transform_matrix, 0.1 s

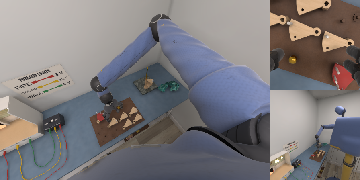R 503 51 125, -1 -7 -100, -53 85 -5, 118, tips 0 -71 176, 15 70 178, -15 69 178. Base. Head -14 54. Camera 129 -21 932, 56 -14 -82, -25 -97 0
matrix: -0.848 -0.530 -0.011 0.503 -0.528 0.847 -0.065 0.051 0.044 -0.049 -0.998 0.125; gripper: 0.118; thumb: 0.000 -0.071 0.176; index: 0.015 0.070 0.178; middle: -0.015 0.069 0.178
base: 0.000 0.000 0.000
head: -0.251 0.948

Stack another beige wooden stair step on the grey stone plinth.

matrix: -0.803 -0.596 0.020 0.476 -0.596 0.802 -0.039 0.085 0.007 -0.044 -0.999 0.113; index: 0.015 0.069 0.178
